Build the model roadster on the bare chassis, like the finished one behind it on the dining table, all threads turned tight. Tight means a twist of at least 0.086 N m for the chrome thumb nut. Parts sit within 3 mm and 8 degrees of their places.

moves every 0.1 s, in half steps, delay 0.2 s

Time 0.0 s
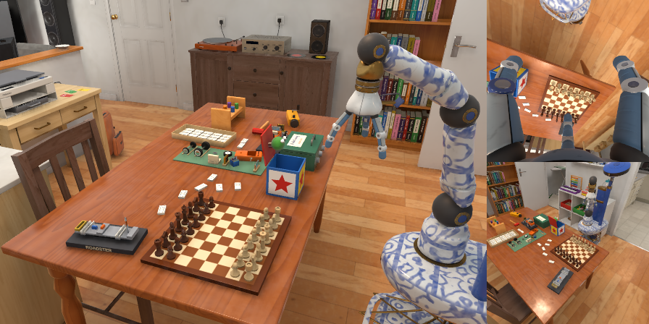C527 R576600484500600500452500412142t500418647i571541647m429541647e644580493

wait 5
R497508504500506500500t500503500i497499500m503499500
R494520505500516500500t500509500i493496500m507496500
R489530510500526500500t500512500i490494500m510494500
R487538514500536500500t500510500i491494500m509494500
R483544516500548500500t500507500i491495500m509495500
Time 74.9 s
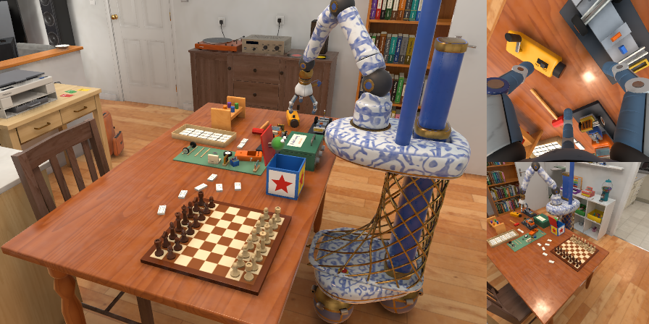C527 R569652707501596528498528404115t500435646i557533646m444533647e594526648

R389500450511470502500
R389500447510468501500
R391500449510468504500
R389500450510468506500
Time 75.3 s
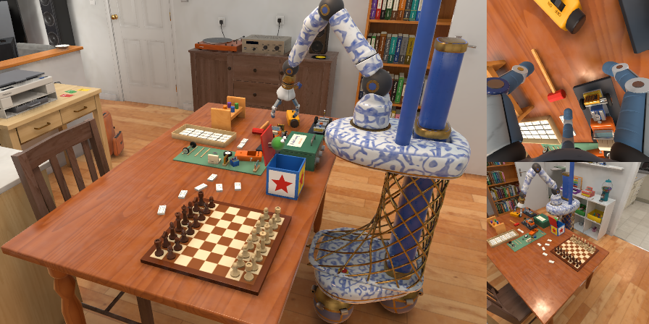C527 R541652694492593536522537410115t500435646i557533646m444533647e579528635

R389500450510468506500
R389502450509468505500
R389502450510468506500
R391500451510468506500
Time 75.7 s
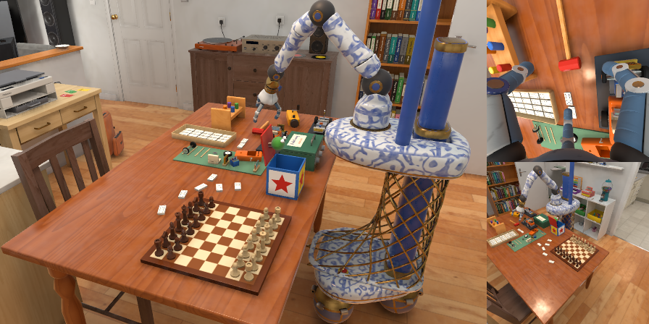C527 R516652683480590539542544421115t500435646i557533646m444533647e569533627

R391498449509468508500e463530467
R391500451509468508500
R389500453508468509500
R389500453508470509500
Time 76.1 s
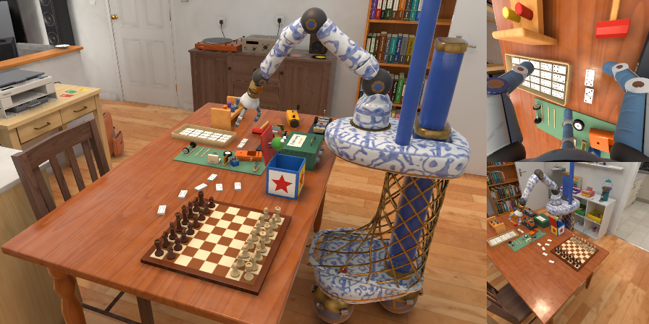C527 R490652672466586539557552436115t500435646i557533646m444533647e561540620

R389500453508472509500
R389500450506472511500
R389500453505472510500
R388500454505474510500
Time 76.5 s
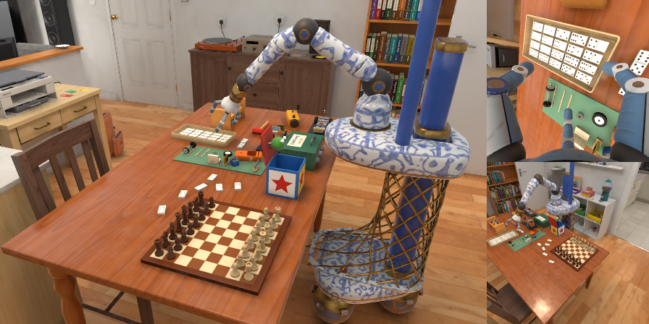C527 R468652663455582535566557451115t500435646i557533646m444533647e556546619

R390500456505476510500
R391504454502478510500
R409518464502482510500
R438540480502486507500
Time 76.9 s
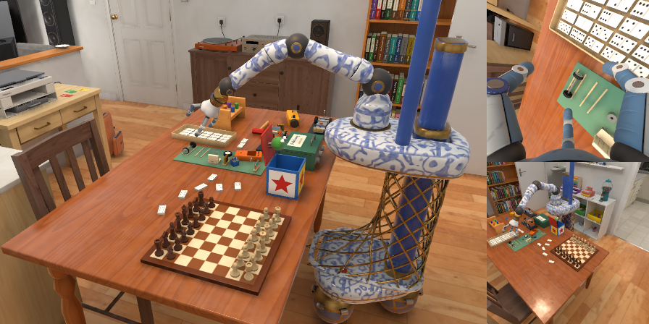C527 R443652652444578528570563466115t500435646i557533646m444533647e549560622

R467548489500490506500
R487540499500494506500
R497526503
R500514503
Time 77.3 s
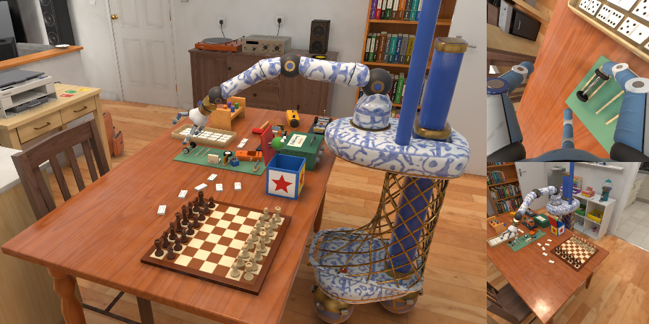C527 R431661647439575523571566474115t500435646i557533646m444533647e544581624

R501508501500500500500
hold
hold
hold
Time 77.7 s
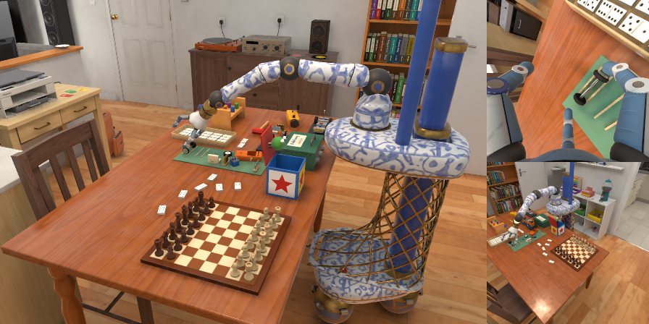C527 R431663647438575523571566474115t500435646i557533646m444533647e544582624

R501508501t500505500i495497500m503498499
R503518503500502500500
R502528504t500502501i499499501m499500500
R501534501500502500500t500505501i492495501m506496501
R501530501t500499500i499499500m501499500
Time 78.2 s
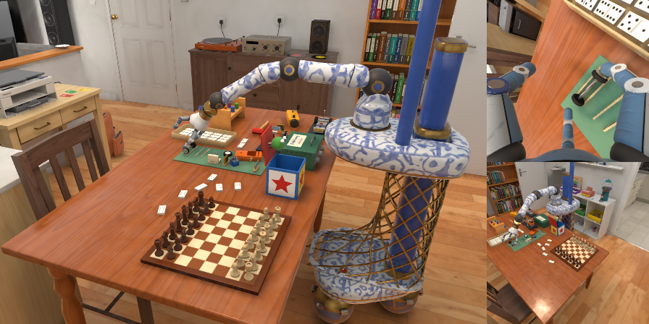C527 R431666647438575523570566474107t500439646i553531646m447531646e543585623

R500520500t500501500i495497500m505497500
R500510500t500499500i503501500m499501500
R501504499
Rm498501500
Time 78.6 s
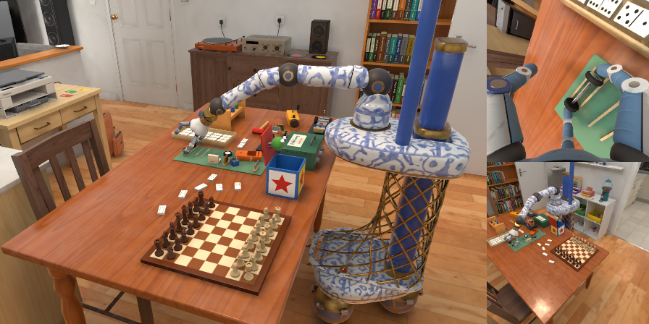C527 R432672648438575524570566473101t500440647i549529647m450529647e543589623

hold
Rt500504500i498499500m501499500
Rt500509500i493496500m506496500
Rt500512500i490495500m510494500
Rt500504500i496498500m504498500
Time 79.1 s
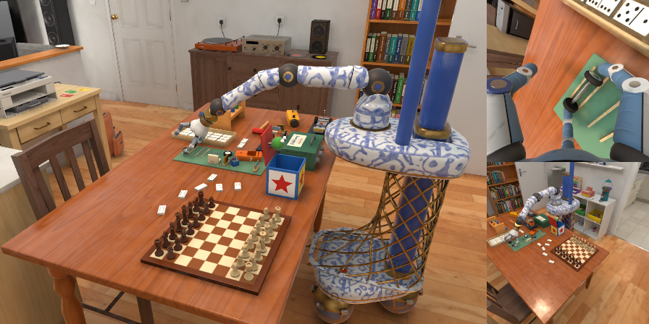C527 R432672647438575524570566473101t500442647i551529647m449530647e543589623

Rt500503499i492496499m508496499
Rt500512498i479489497m521489497
Rt500523495i466481491m534481491
Rt500520495i466483490m534483490
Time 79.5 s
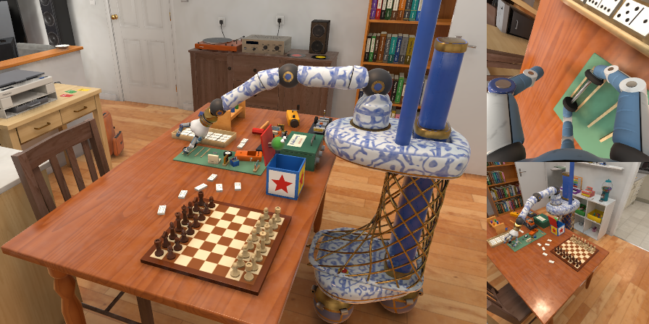C527 R432672647438575524570566473086t500451647i545525647m454525647e543589623

R500498500t500490501i498503500m503503500
R500488500t500483504i498509501m504510501
R500476500i497510501m505511501
R501458501500502500500i495506500
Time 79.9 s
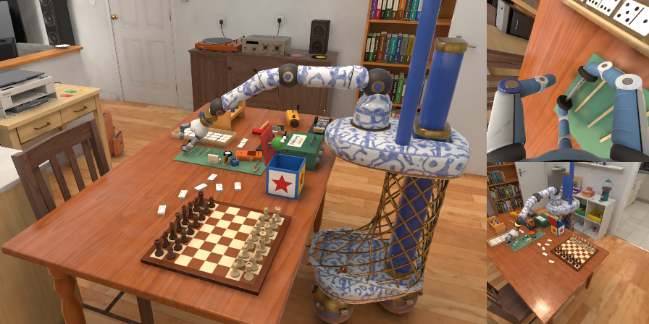C527 R432672647438575524570566473069t500467643i545514646m455515646e543589623

R501440501499504499500i492505500m507503500
R503418500498510496500i491504500
R511402502498516496500i490502499m508500499
R546414511498518496500i490499499m509498499
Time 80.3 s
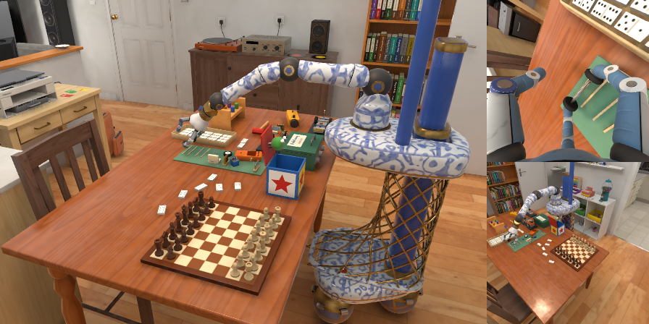C527 R432663648439575525570566472085t500453647i546526647m455527647e543582623

R582440522497522495500i489497499m510497499e534384480
R604468531497524492500i489496499m511497499e538396472
R612490533497526492500i488495499m512496499e538414472
R615500536497528492500
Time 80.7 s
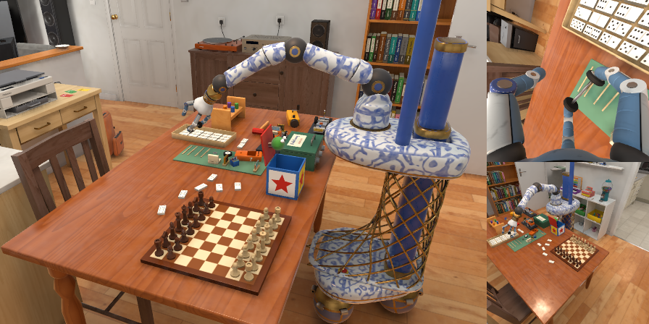C527 R444645651446578532566563459086t500453647i545528647m454527647e550556618

R618500535495530490500i487495499m513496499
R617500534494530492500i486495499m514496499
R617500534494532492500i485495499m515495499
R617502534494532492500
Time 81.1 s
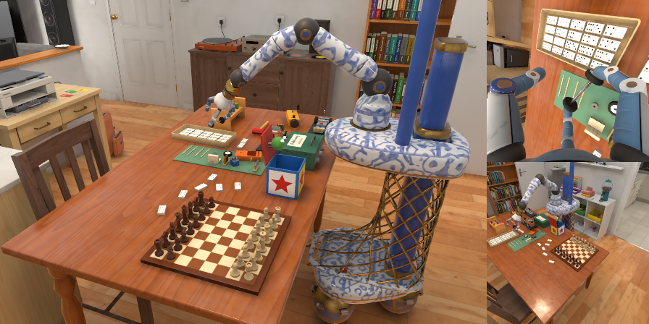C527 R470644658457581540559558444085t500453647i545526647m455526647e559541613

R615502536494532492500i484496498m516496498
R615500536494534492500m517496498
R615500536493534493500i483496498m518496498
R615500536493532493500i482497498m518496498
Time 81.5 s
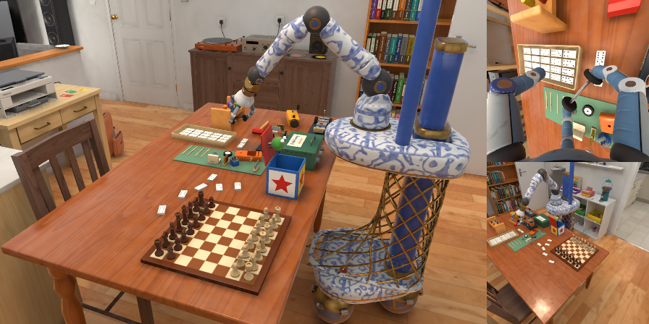C527 R496644666470585544546553429083t500453647i545524647m455524647e566532611

R615500536493532493500m519496498
R615500536491534495500i481497498
R615500536491534495500i480497497m520496497
R615500536493532496500m521496497
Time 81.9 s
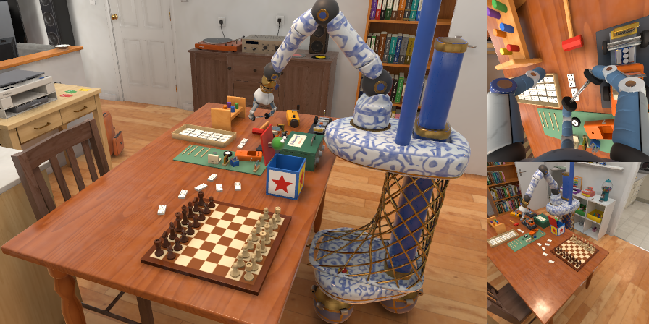C527 R522644673484588545528547417083t500453647i545524647m455524647e574526613

R615500536493532496500i479497497e531482519
R615500536493532496500i478497497m522496497
R615500536491530498500m523496497
R614500534493528499500i477497497
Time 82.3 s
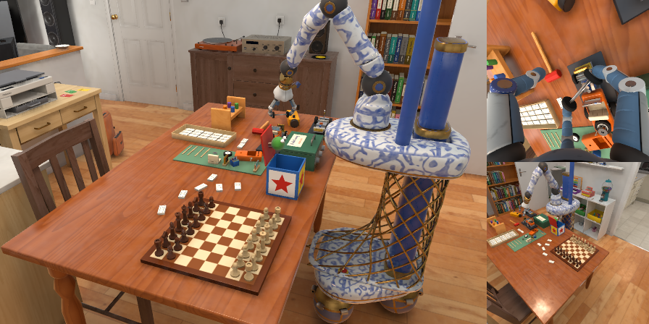C527 R548644681496591542508542409083t500453647i545524647m455524647e582521618

R614500534493528499500m524496496
R613498536493526499500i476497496
R613502536493524499500i475497496m525496496
R607518533494524500500m526496496
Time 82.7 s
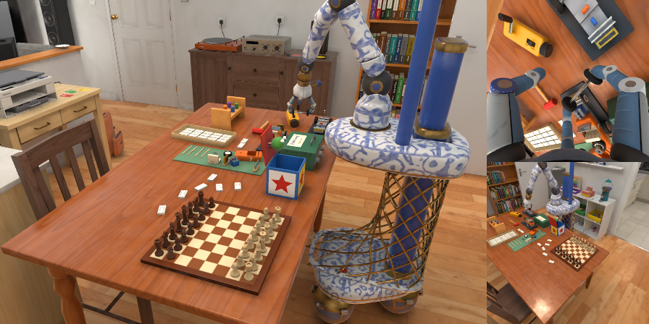C527 R574644688505593536488536408083t500453647i545524647m455524647e592518626

R591538527496522499500i474497496
R556556518496516499500i473497496m527496496
R520566507497512500500m527496495
R501554501i472496495m528496495
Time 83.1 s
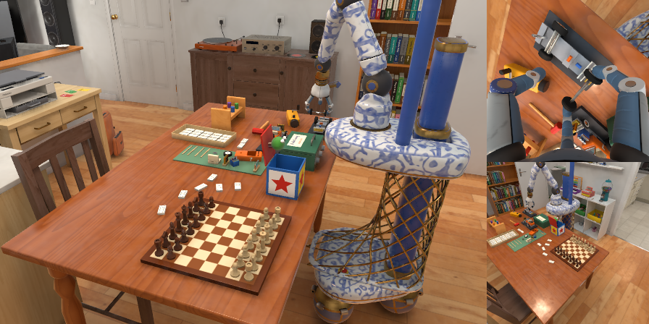C527 R595651694510595530472532409083t500453647i544524647m456524647e594521638

R499536499500502500500m529496495
R501518499i471496495
R500508500m530495495
Ri470496494m530495494
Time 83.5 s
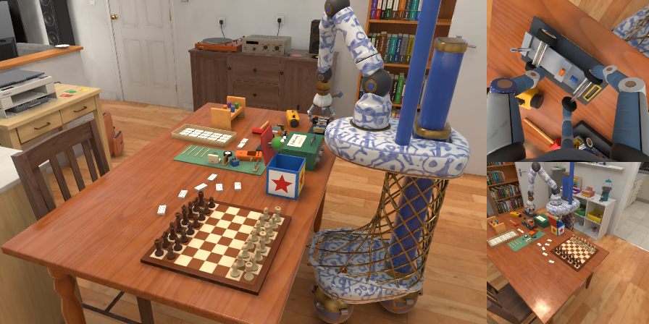C527 R596661694511595529468531410083t500453647i544524647m456524647e588527643

R500500500i469496494m531495494
hold
Ri468495494m532495494
Rm532495493
R497502497i467495493m533495493
R494504495
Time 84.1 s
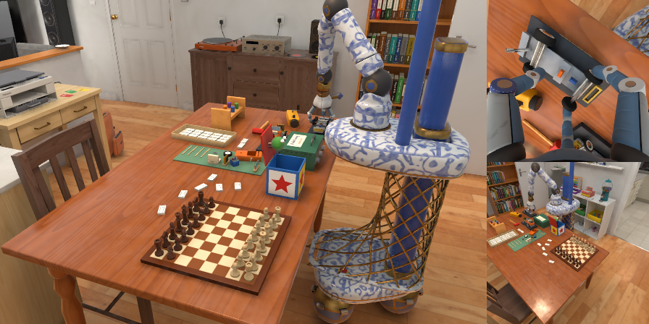C527 R596662694511595529468531410083t500453647i544524647m456524647e587528644

R493504493500502497500i466495493m534495493
R496506496
R499510499500500500500i465495492m535495492
R500512500
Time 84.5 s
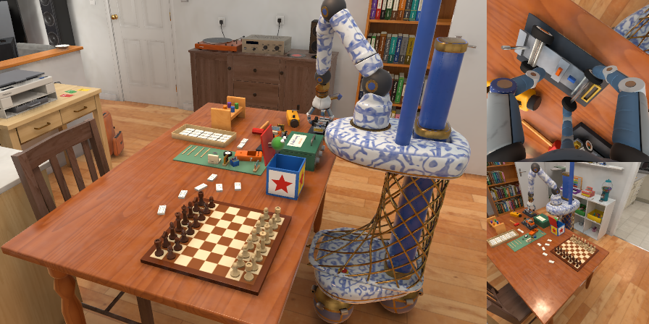C527 R595663693512595529468531411083t500453647i544524647m456524647e585528643

R500510500i464494492m536495492
R500510500
R500512500i463494491m537495491
R500510500
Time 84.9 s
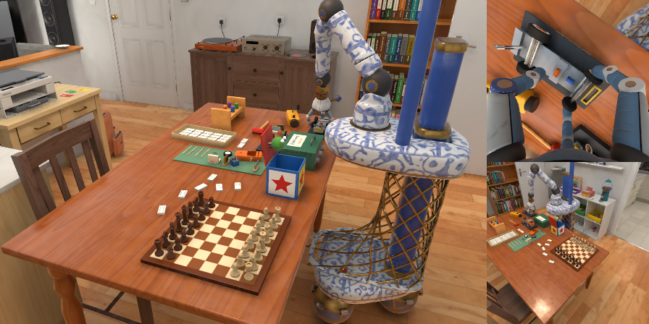C527 R595666693512595529468531411083t500453647i544524647m456524647e582531644

R500510500i462494491m538494491
R500510500
R500510500i461494490m539494490
R500510500
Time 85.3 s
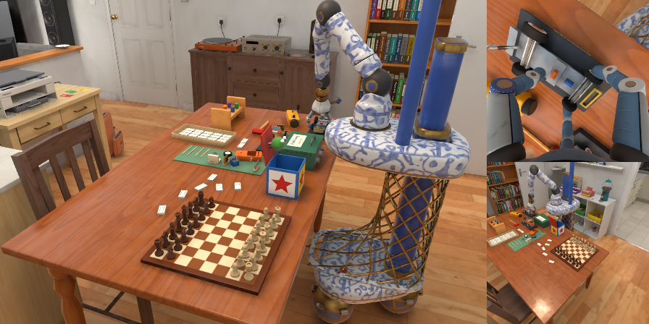C527 R595668693512595529468531411083t500453647i544524647m456524647e581533646

R500510500i460494490
R500506500m540494490
R500498500i459494489m540494489
Ri459493489m541494489
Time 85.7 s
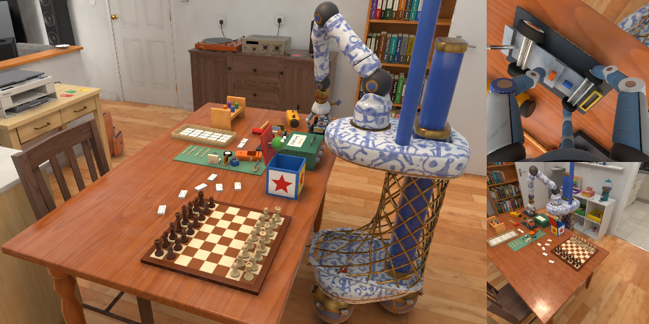C527 R595670693512595529468531411083t500453647i544524647m456524646e579534646

Ri458493489
hold
Ri457493488m542493489
Rm542493488
Rt500495500i460495490m539496490
Rt500489500i465499493m534499493
Ri466500493m533500494
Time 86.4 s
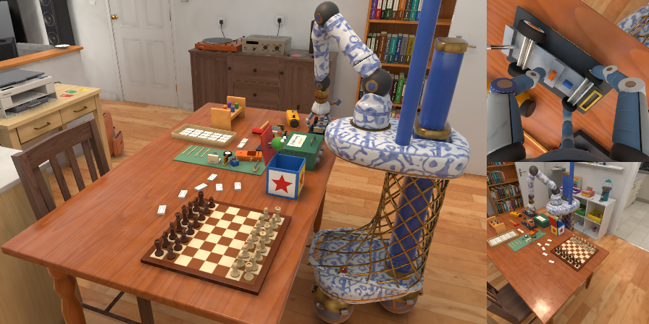C527 R595669693512595529468531411083t500453647i544524647m456524646e580534646

Ri467500494m532501495
Ri468500494m531501495
Ri469501495m530501495
Ri470501495m529501495
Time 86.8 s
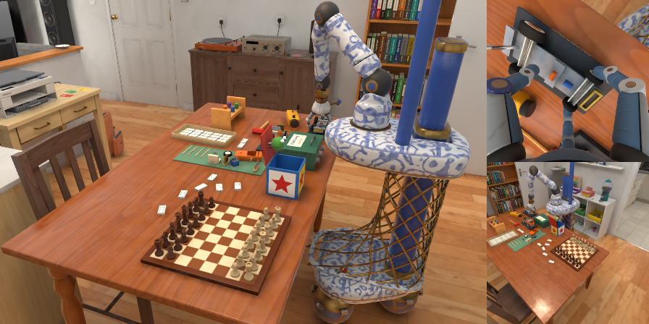C527 R595669694512595529468531411091t500442647i544526647m456526647e580534646

Ri472501495m528502495
Rm527502496
Ri474501496m526502496
Ri475501496m524502497
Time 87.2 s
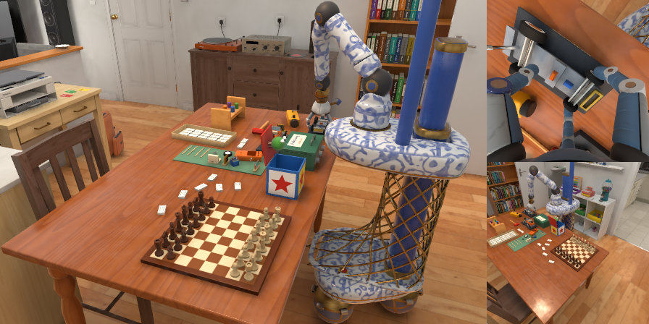C527 R595669694512595529468531411092t500442647i544527647m456527647e580534646

Ri476502497m523502497
Ri477502497m522502497
Ri478502497m521502498
Ri480502497m520502498
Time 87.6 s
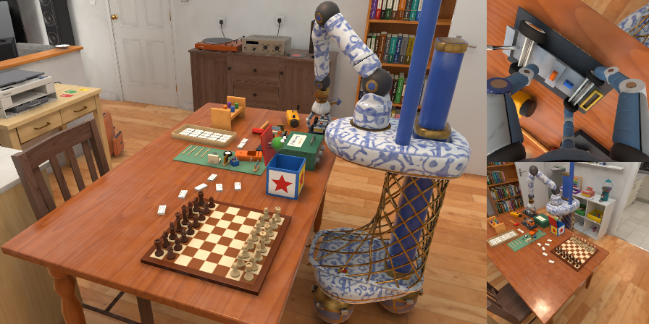C527 R595669694512595529468531411093t500442647i544528647m455528647e580534646

Ri481502498m519503498
Ri482502498m518503498
Ri483502498m517503498
Ri484502498m516503498
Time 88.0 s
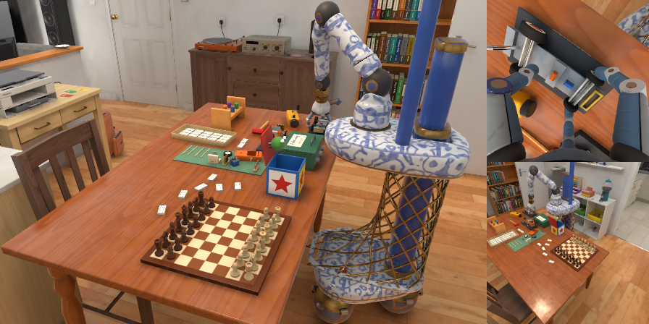C527 R595669694512595529468531411093t500442647i545528647m455528647e580534646

Ri485502499m514503499
Ri486503499m513503499
Ri488503499m512503499
Ri489503499m511503500
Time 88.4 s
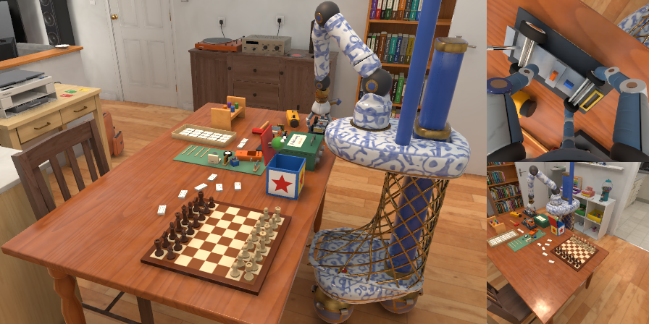C527 R595669694512595529468531411094t500442647i545529647m455529647e580534646

Ri490503499m510503500
Ri491503500m509503500
Ri492502500m508503500
Ri493502500m507503500
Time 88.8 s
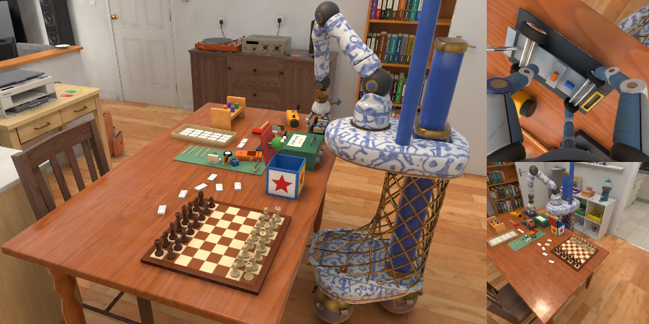C527 R595669694512595529468531411094t500442647i545529647m455529647e580534646

Ri494502500m506503500
Ri495502500m505502500
Ri496502500m504502500
Ri497502500m503502500
Rm502502500
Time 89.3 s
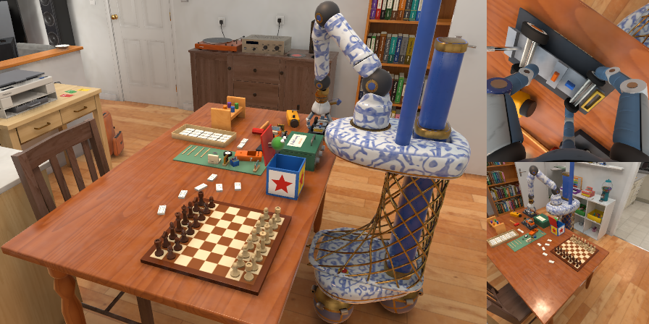C527 R595669694512595529468531411096t500442647i546530647m454530647e580534646

Ri498501500m501502500
Ri499501500m501501500
Ri500501500m500501500
R500502500i501500500
Ri502500500m499500500
Rm498500500
R500498500i503499500m498499500
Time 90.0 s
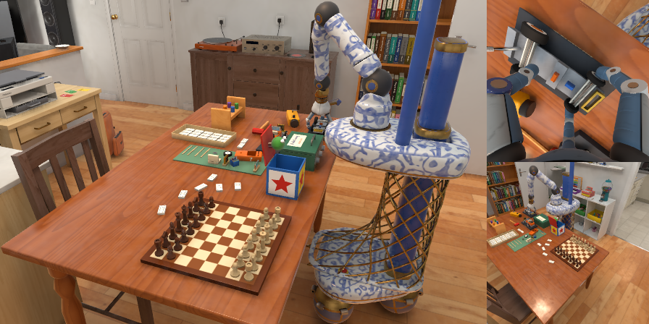C527 R595670693512595529468531411097t500442647i547530647m453531647e580534646

R500492500m497499500
R500486500
R500476500
R500468500i501500500
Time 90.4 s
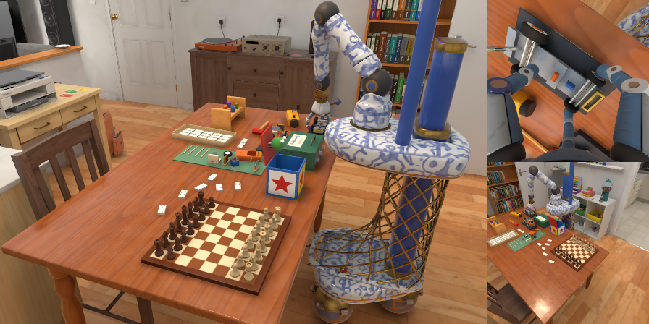C527 R595669693512595529468531411099t500442647i549529647m451530647e580534646

R501464499
R500468500
R500482500
hold
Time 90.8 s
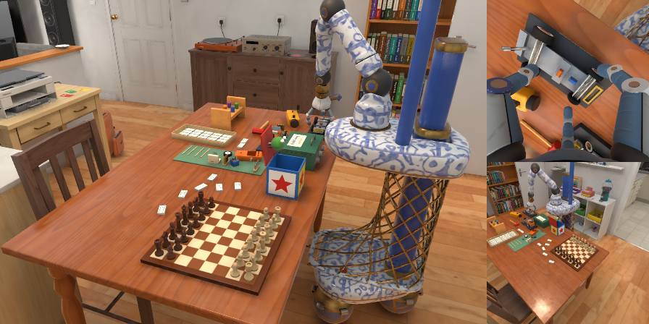C527 R595662693512595529468531411100t500442647i550529647m450530647e585528643

hold
R500486500t500501500i499500500m500499500
R499470499499498501500t500507500i495497500m505496500
R491454492497494500500t500512500i490494500m510494500
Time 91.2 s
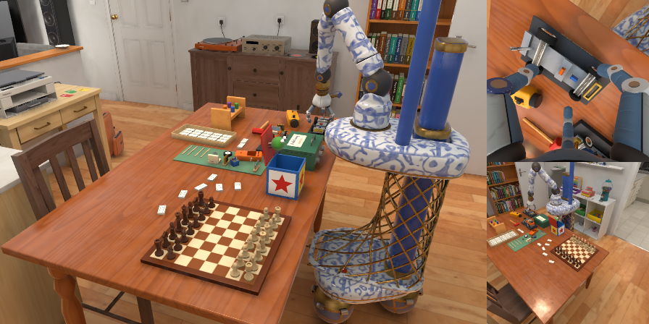C527 R595660693512595529468531411100t500442647i550529647m450529647e588525641

R476446482497490500500i490494500m510494500
R446458458496488502500t500506500i490494500m510494500
R420478437493486502500t500507500i490494500m510494500
R409494428493484502500t500511500i490494500m511494500
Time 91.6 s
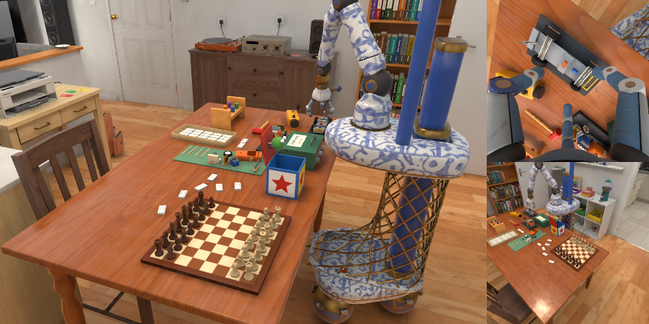C527 R591650690510595528473530408078t500453647i541524647m459523647e596518633

R406500425493482502500t500512500i495497500m505498500
R405500424493480502500t500506500i495497500m505497500
R405500424490480502500t500503499i496498499m504498499
R405500424490480502500t500507498i489493497m512493497
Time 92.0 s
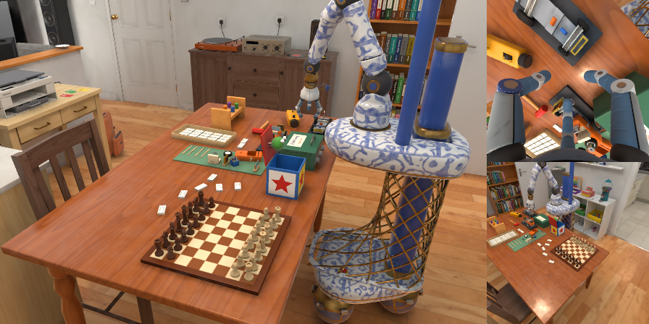C527 R571648674506597525485525404056t500465647i531518647m469518647e592517625

R406500425490478502500t500501500i499500500m501500500
R405502424490478502500i502501501m498501501
R405502426490478502500e465516488
R405500426489478501500
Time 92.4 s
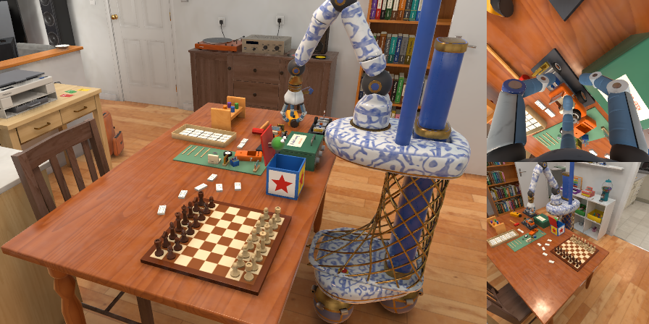C527 R549648657501598519500519402044t500469646i525515646m475515646e587519622

R405500424490478499500
R405500426492478501500
R403500425492478501500
R406500425492478501500
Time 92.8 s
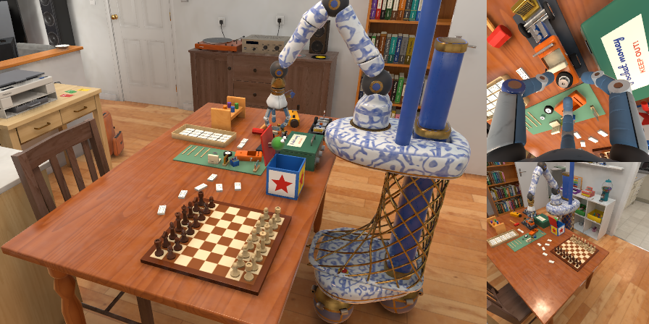C527 R528648640500599512517512402049t500467647i528516647m472516647e578524620

R406500425492480501500
R403500425492482501500
R405506426493482499500
R415526433493482499500
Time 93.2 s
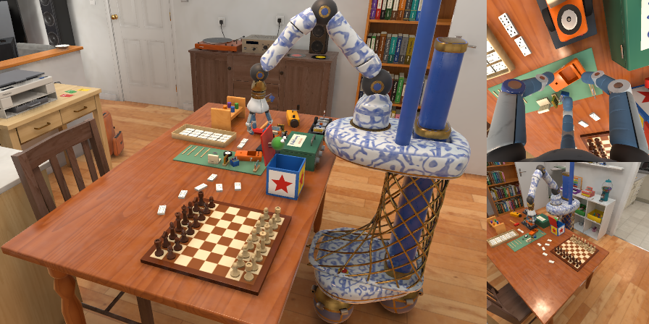C527 R507648623499600506532506406049t500467647i528516647m472516647e567533618

R428548442493484499500
R457566467494488500500
R484572491496492502500e469548496
R499558501
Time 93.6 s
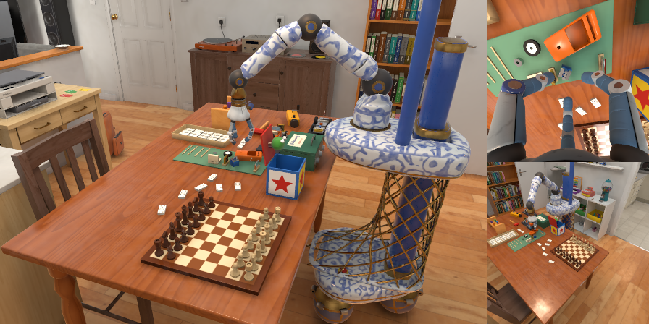C527 R490653610501600501543501410049t500467647i528516647m472516647e557545616

R501538501
R501520501
R500508503
R501504501
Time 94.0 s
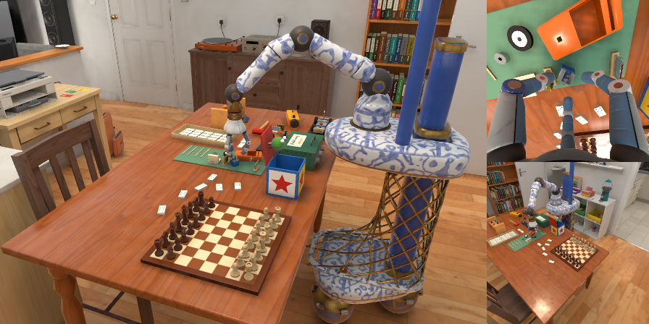C527 R488667609501600499547499411049t500467647i528516647m472516647e551553615

hold
hold
hold
R500508500500498500500
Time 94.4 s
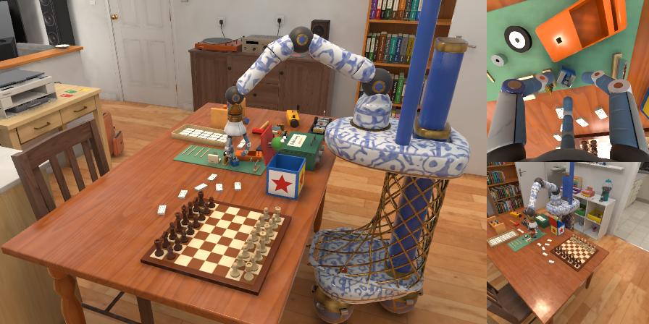C527 R488667609500600500546500411049t500467647i528516647m472516647e551553615

R500518500
R501528499
R501530499501500501500
R501526501
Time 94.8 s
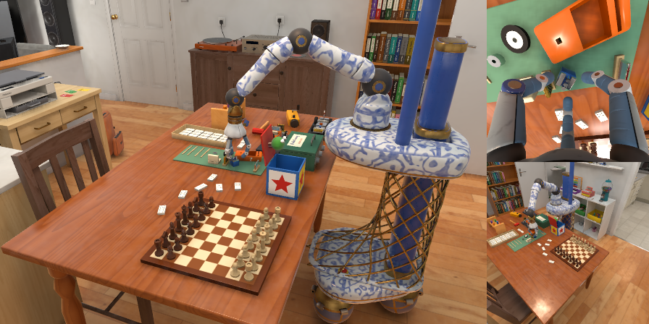C527 R488671609500600500547499412049t500467647i528516647m472516647e550556615

R501518501
R500510500
hold
hold
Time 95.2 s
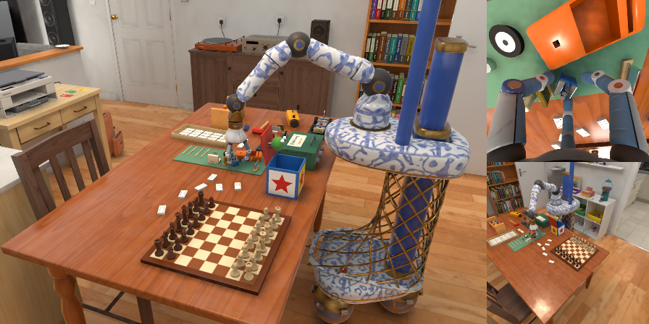C527 R489675609500600500547500412049t500467647i528516647m472516647e549558615

hold
Rt500506500i495497500m505497500
Rt500511500i490494500m510494500
Rt500512500i489494500m511494500
Rt500501499i498499499m502499499
Rt500502498i496498497m504498497
